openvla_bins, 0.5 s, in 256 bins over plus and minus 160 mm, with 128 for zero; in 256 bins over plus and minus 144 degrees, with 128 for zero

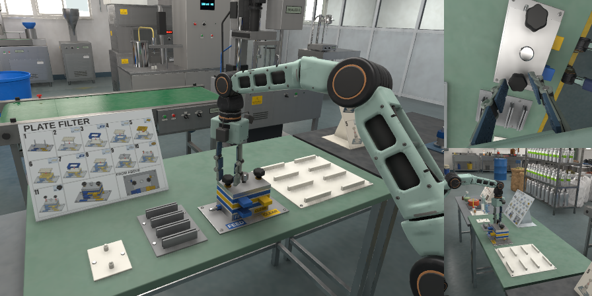R 19 85 948, -2 92 38, 86 21 -47, 47. Base. Camera 577, 2 -92 -39

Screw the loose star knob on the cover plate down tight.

128 128 128 129 78 107 87 128 128 128
